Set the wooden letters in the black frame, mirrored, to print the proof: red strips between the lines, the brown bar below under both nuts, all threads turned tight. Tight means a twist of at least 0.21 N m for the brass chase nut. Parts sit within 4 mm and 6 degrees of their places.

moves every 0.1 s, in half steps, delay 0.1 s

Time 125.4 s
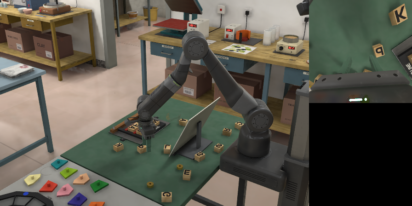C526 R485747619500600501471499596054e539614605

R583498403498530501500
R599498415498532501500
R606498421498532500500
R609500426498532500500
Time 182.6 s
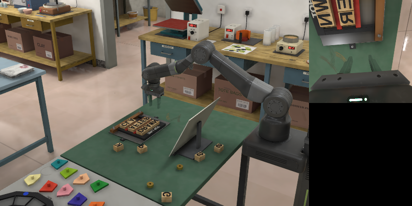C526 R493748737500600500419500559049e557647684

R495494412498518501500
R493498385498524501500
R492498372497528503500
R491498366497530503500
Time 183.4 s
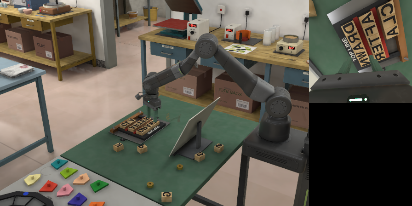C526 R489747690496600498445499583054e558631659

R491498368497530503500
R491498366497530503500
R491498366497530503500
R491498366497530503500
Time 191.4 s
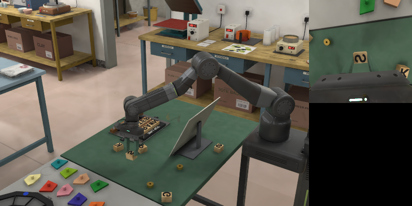C526 R466744608496597477420511559041e551641620

R488498627
R499498630
R504498629
R506498629
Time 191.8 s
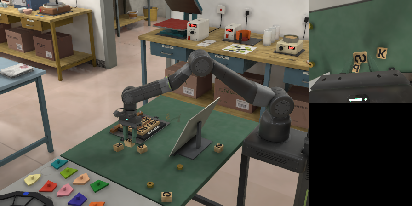C526 R463744636496597477420510559041e548643634

R508498629
R508498629
R506498629
R506498629
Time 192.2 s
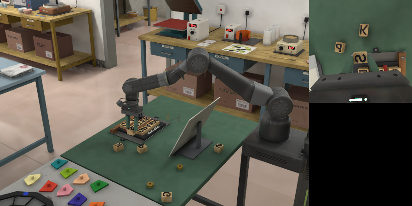C526 R464744664496597477420511559041e547646649

R508498629
R507496631
R506498629
R505498623
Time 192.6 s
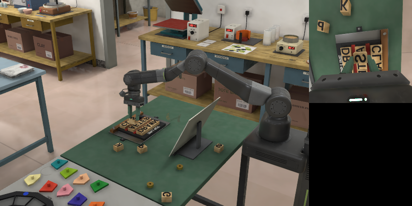C526 R465743692496597477420511559041e546653665

R506500602
R506502578
R504506542
R502508517
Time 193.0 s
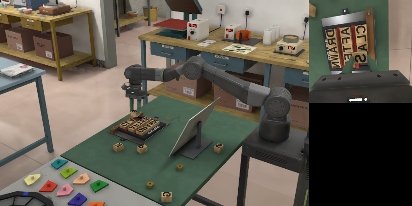C526 R466744713496597477420510559041e546665677

R501506502
R502502500
hold
hold
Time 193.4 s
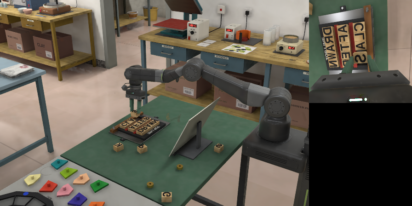C526 R466746714496597477420510559041e545668679

hold
hold
hold
R505498497
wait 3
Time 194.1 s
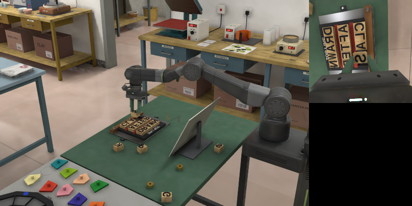C526 R466746713496597477420510559041e546667678

R502506500
R502514500500498500500
R502518499
R500518498
R501516496
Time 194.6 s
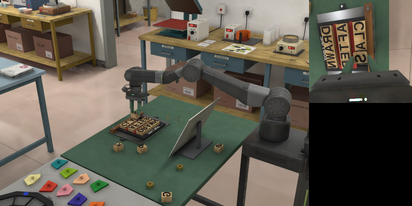C526 R466748714496597477419510558041e545669679

R500512498
R498506500
R498504501501500502500
R500506500503500505500
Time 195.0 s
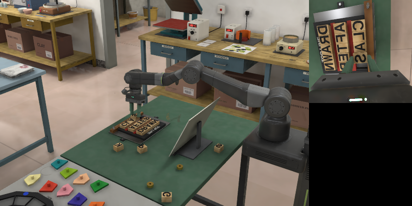C526 R465751713496597477419510558041e544671678

R504506499506500510500
R504510499508500510500
R504510499506500510500
R502510499504500507500
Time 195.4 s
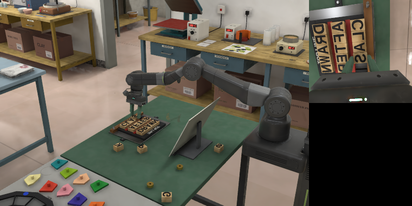C526 R465753713491598481419504559041e546666677

R502506499
R502502499
hold
hold
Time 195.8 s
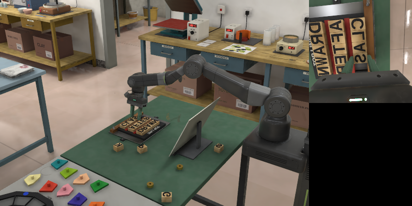C526 R465755713488598483419500559041e546663677

hold
R504498501500500500510
R504498501500500500508
hold
R502498499
hold
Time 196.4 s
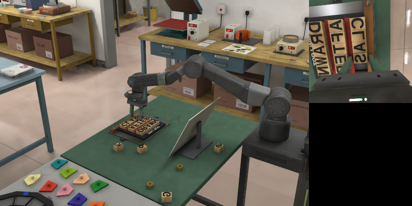C526 R465756713488598483419500559051e546663677

hold
hold
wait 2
R502484500
R506468499500500500505
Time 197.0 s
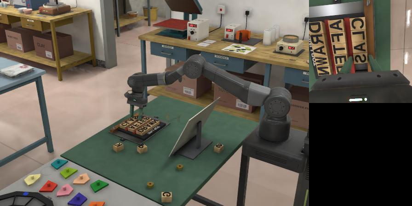C526 R465755713488598483419500559049e546663677

R521458497
R540458495
R570470490
R600488487
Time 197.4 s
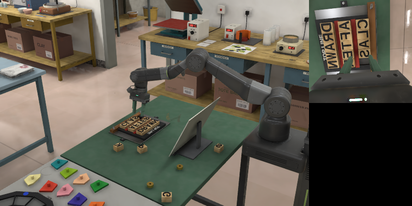C526 R471747712488598483419500559049e549654676

R621498484
R631498485
R634498483
R634500483
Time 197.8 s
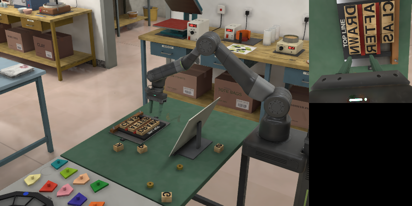C526 R497747709487598483419500559054e562634675

R634500483
R634500481
R634498483
R634500483
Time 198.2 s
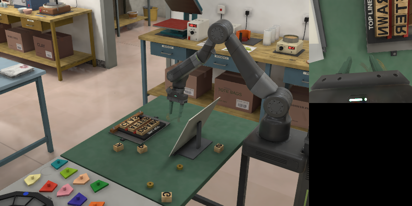C526 R526747705487598483419500559054e575619674

R634500481
R633500479
R627498467
R624498456
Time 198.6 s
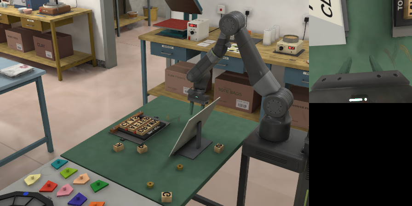C526 R555747701487598483419500559054e588609674

R618500440
R612500428500504498500
R606500421502518499500
R596500416503534497500
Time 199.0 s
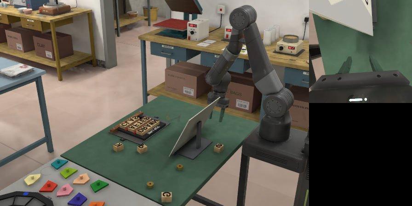C526 R580747688487598484421500561054e599602670

R571500412503552495500
R544500412504566493500
R526500420504564491500
R506500442502550492500
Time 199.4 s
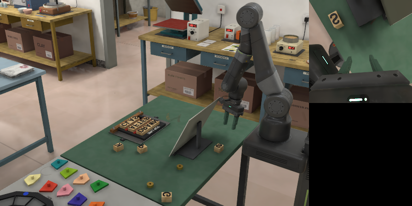C526 R593747669486599493452500588054e603597659

R492500457499540496500
R486498464499534496500
R486498466501532496500
R486498464501534496500
